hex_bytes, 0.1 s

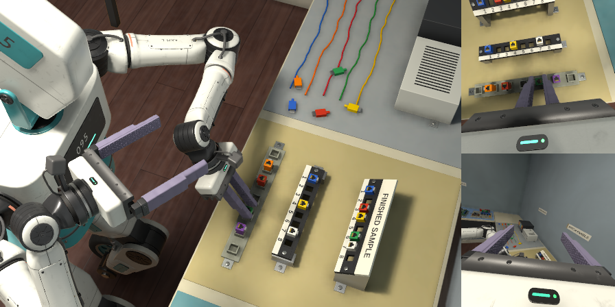R -110 856 594, 79 7 61, 62 -14 -78, 128. L 14 1283 711, 46 87 -18, -37 0 -93, 22. Camera 1329, -2 83 56, 100 2 0

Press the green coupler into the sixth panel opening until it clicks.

800800800800800800000800800800800800800FFD
